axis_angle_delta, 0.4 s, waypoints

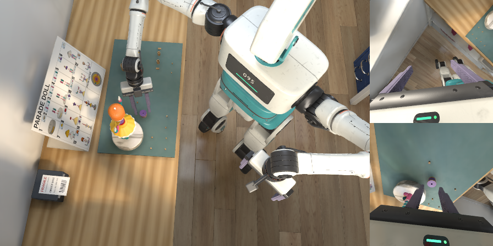R 408 -304 68, 20 34 -92, -85 52 0, 49. L 357 258 403, 0 0 -100, 0 -100 0, 128. Base. Camera 663 206 1436, -24 -23 -94, -73 69 2

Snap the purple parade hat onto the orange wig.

right position: 0.2 0.0 -2.5; rotation: -0.13 -0.17 -0.98 0.5
left position: 0.0 0.0 0.0
base: 0.0 0.0 0.0
